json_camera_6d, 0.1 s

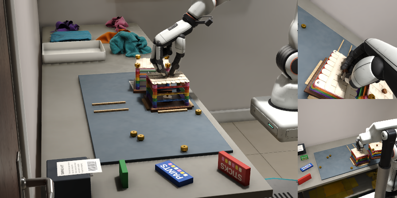R 74 -105 1868, -2 94 34, -99 4 -17, 6, tips 22 55 176, 34 82 178, 9 82 177, -14 61 80, -30 55 75. Base. Camera 711, 0 -93 -36
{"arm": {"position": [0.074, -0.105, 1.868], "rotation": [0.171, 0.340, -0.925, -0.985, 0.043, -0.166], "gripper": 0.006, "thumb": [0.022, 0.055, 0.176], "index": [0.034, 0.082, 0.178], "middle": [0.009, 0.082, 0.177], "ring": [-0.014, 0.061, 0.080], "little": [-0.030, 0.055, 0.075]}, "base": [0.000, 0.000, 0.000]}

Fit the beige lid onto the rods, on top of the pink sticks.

{"arm": {"position": [0.074, -0.102, 1.869], "rotation": [0.171, 0.340, -0.925, -0.985, 0.042, -0.167], "gripper": 0.000, "thumb": [0.024, 0.079, 0.167], "index": [0.031, 0.069, 0.173], "middle": [0.008, 0.072, 0.173], "ring": [-0.015, 0.060, 0.079], "little": [-0.029, 0.055, 0.076]}, "base": [0.000, 0.000, 0.000]}
